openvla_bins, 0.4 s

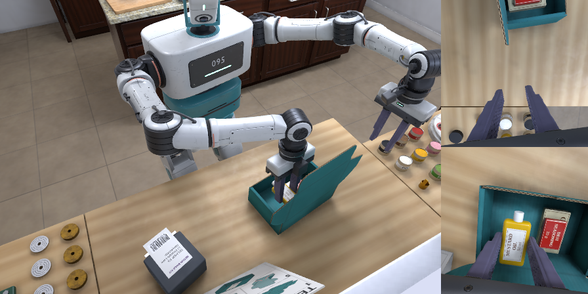R 192 135 858, 7 72 69, 83 -43 37, 45. L 473 -18 859, 1 66 75, -56 -62 55, 40. Base. Camera 826, -1 -66 -75

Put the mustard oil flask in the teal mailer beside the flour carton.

129 157 160 128 128 128 83 128 128 128 128 128 128 80 128 128 128
